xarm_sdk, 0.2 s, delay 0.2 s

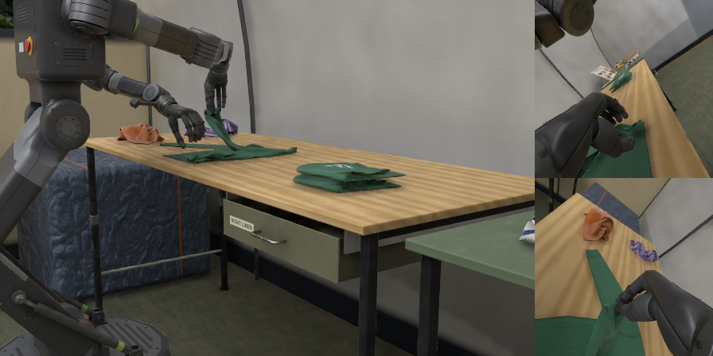R 542 169 924, 0 -1 -100, 30 95 -1, 0, tips 16 40 125, 22 52 126, 7 52 126, -12 47 122, -27 49 110. L 351 -26 845, 7 -43 -90, -16 88 -44, 36, tips 15 -21 124, 21 -72 125, 4 -72 125, -12 -72 121, -28 -74 109. Base. Camera -466 -1696 1062, 54 82 -18, 83 -55 0
right.set_servo_cartesian([542.3, 168.6, 924.0, -179.7, -0.1, 162.3])
right.set_gripper_position(0)
right.move_thumb(15.6, 40.1, 125.5)
right.move_index(22.1, 52.2, 126.3)
right.move_middle(7.0, 52.0, 125.9)
right.move_ring(-12.4, 47.3, 122.0)
right.move_little(-27.2, 49.4, 109.6)
left.set_servo_cartesian([351.3, -25.5, 844.8, -153.9, -0.2, -169.8])
left.set_gripper_position(315)
left.move_thumb(14.7, -21.4, 124.1)
left.move_index(20.7, -71.8, 125.3)
left.move_middle(4.0, -72.3, 125.1)
left.move_ring(-12.3, -72.1, 121.3)
left.move_little(-27.7, -74.1, 109.1)
base.move(0.0, 0.0, 0.0)

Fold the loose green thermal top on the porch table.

right.set_servo_cartesian([542.2, 168.8, 924.1, -179.7, -0.1, 162.4])
right.move_thumb(21.1, 86.5, 96.9)
right.move_index(17.8, 23.7, 111.1)
right.move_middle(4.9, 38.5, 118.3)
right.move_little(-27.1, 49.4, 109.6)
left.set_servo_cartesian([338.0, 26.1, 870.9, -159.9, 0.0, -167.5])
left.set_gripper_position(491)
left.move_thumb(14.7, -11.4, 124.1)
left.move_index(20.7, -81.8, 125.3)
left.move_middle(4.0, -82.3, 125.1)
left.move_ring(-12.3, -82.1, 121.3)
left.move_little(-27.7, -84.0, 109.1)
base.move(0.1, 0.1, 0.0)
